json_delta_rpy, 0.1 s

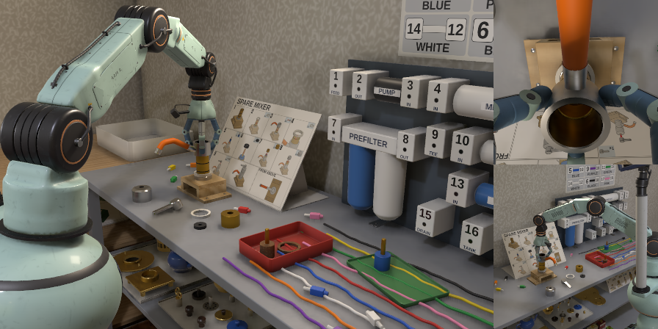R 547 319 150, -2 1 -100, 60 80 -1, 47, tips 0 -32 146, 28 15 146, -26 16 146. Base. Camera -345 -907 547, 63 72 -29, 75 -66 -1

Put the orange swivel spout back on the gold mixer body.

{"arm": {"position": {"x": 0.1, "y": -0.2, "z": -6.6}, "grip": 0.23}}
